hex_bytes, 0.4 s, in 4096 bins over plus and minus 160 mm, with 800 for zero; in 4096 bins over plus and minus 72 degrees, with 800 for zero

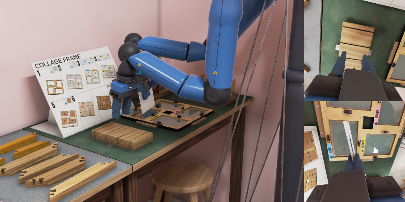R -38 518 1715, 16 98 -7, 90 -17 -39, 5. L -115 508 1486, -16 98 12, 60 0 80, 44. Base. Camera 614, 0 30 95, 100 1 0

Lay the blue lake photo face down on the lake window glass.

80C7F385D7FE805807FF180080080080080080088F800800800
